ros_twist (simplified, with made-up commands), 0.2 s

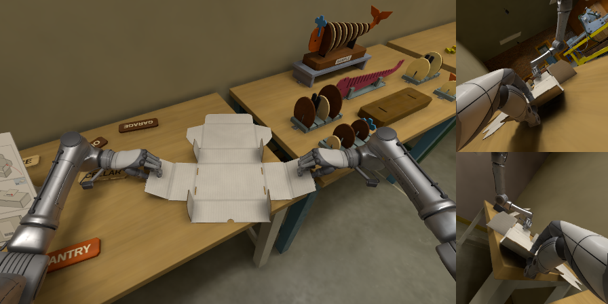R 590 -246 31, 2 64 -77, 3 77 64, 0, tips 17 37 122, 19 58 124, 7 47 80, -11 43 71. L 588 226 32, 2 -64 -77, -3 77 -64, 0, tips 17 -37 122, 20 -58 124, 7 -47 80, -11 -43 71. Base. Head 0 47. Camera 135 -1 635, 68 0 -73, -1 -100 0

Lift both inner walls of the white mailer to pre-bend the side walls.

right_twist: {linear: {x: 0.000, y: 0.041, z: 0.084}, angular: {x: -0.29, y: 0.01, z: 0.00}}
right_gripper: {position: 0.000}
right_thumb: {thumb_x: 0.004, thumb_y: 0.052, thumb_z: -0.015}
right_index: {index_x: 0.005, index_y: -0.020, index_z: -0.024}
right_middle: {middle_x: 0.000, middle_y: -0.001, middle_z: -0.016}
right_ring: {ring_x: 0.000, ring_y: -0.001, ring_z: -0.008}
left_twist: {linear: {x: 0.000, y: -0.042, z: 0.087}, angular: {x: 0.29, y: -0.01, z: 0.00}}
left_gripper: {position: 0.000}
left_thumb: {thumb_x: 0.004, thumb_y: -0.052, thumb_z: -0.015}
left_index: {index_x: 0.004, index_y: 0.021, index_z: -0.021}
left_middle: {middle_x: 0.000, middle_y: 0.002, middle_z: -0.016}
left_ring: {ring_x: 0.000, ring_y: -0.006, ring_z: -0.006}
cmd_vel: {linear: {x: 0.000, y: 0.000}, angular: {z: 0.00}}
head: {pan: 0.00, tilt: 0.00}
